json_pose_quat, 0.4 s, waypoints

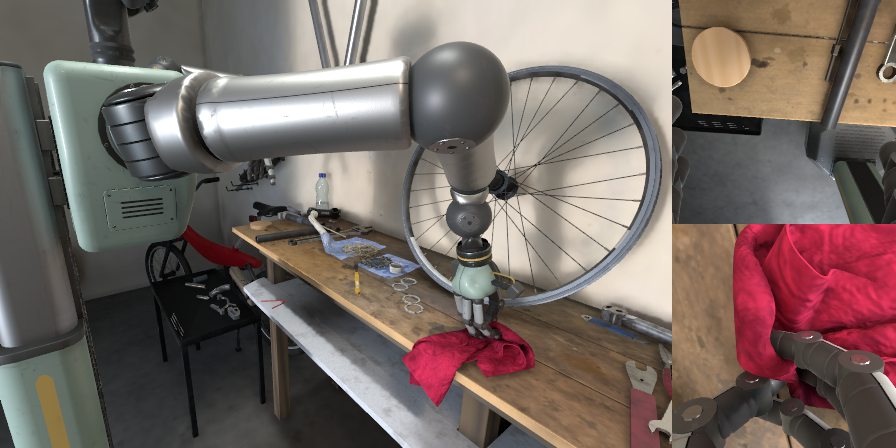R 567 -431 26, 21 -14 -97, -96 14 -23, 0, tips 0 -5 143, 23 -4 143, 0 13 149, -23 -16 138. L 520 449 215, 0 0 -100, 0 -100 0, 126, tips 0 76 145, 23 -74 147, 0 -74 147, -23 -74 147. Camera -23 -734 404, 57 77 -27, 80 -59 1
{"right": {"position": [0.567, -0.431, 0.026], "rotation": [0.034, -0.646, 0.753, -0.122], "gripper": 0.000, "thumb": [0.000, -0.005, 0.143], "index": [0.023, -0.004, 0.143], "middle": [0.000, 0.013, 0.149], "ring": [-0.023, -0.016, 0.138]}, "left": {"position": [0.520, 0.449, 0.215], "rotation": [0.001, -1.000, 0.001, -0.001], "gripper": 0.126, "thumb": [0.000, 0.076, 0.145], "index": [0.023, -0.074, 0.147], "middle": [0.000, -0.074, 0.147], "ring": [-0.023, -0.074, 0.147]}}

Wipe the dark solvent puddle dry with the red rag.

{"right": {"position": [0.582, -0.384, 0.025], "rotation": [0.034, -0.656, 0.744, -0.123], "thumb": [0.000, 0.020, 0.126], "index": [0.023, -0.012, 0.138], "middle": [0.000, -0.015, 0.137]}, "left": {"position": [0.521, 0.450, 0.214], "rotation": [0.002, -1.000, 0.001, -0.001]}}
